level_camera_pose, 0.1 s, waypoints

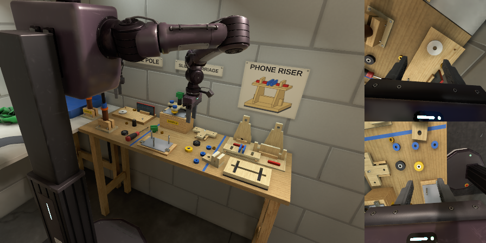R 67 438 934, 0 100 0, -48 0 -88, 50. L -398 481 1341, 0 100 1, 1 -1 100, 73. Base. Camera 649, 2 44 90, 100 -5 0
R517609483500600500452500412050 L400620585500600501501499600073 B500500500

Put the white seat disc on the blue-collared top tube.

R517610484500600500452500412050 L402636594507600500499500600073
